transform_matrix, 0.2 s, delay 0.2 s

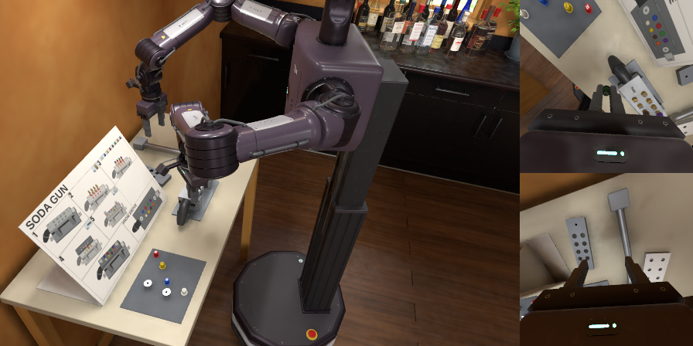R 565 -202 1016, 0 0 -100, -45 -89 0, 68. L 406 114 995, 0 1 -100, 49 -87 -1, 12. Base. Camera 314 929 1812, -9 -75 -66, -100 5 9
right matrix: 0.895 -0.446 0.000 0.565 -0.446 -0.895 0.001 -0.202 0.000 -0.001 -1.000 1.016; gripper: 0.068
left matrix: 0.872 0.489 -0.004 0.406 0.489 -0.872 0.006 0.114 0.000 -0.007 -1.000 0.995; gripper: 0.012
base: 0.000 0.000 0.000

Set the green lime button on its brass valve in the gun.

left matrix: 0.873 0.489 -0.002 0.416 0.489 -0.873 0.002 0.014 -0.001 -0.003 -1.000 0.994; gripper: 0.000
